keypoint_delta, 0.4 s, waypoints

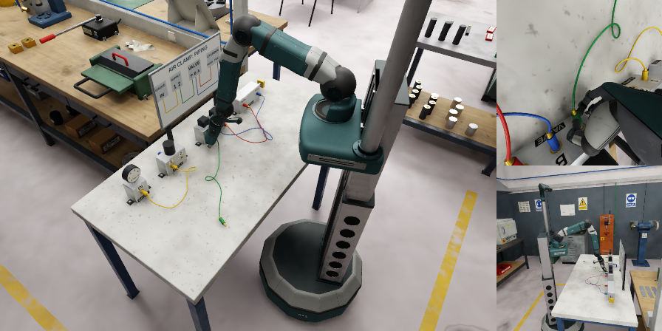R -172 1065 1198, -19 67 72, -44 60 -67, 3, tips 19 34 106, 21 58 107, 6 45 63. Base. Camera 1105, 0 72 69, 100 0 0

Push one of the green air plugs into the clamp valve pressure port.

R492498507494507493503503498t501518489i501483488m500500500 B500500500
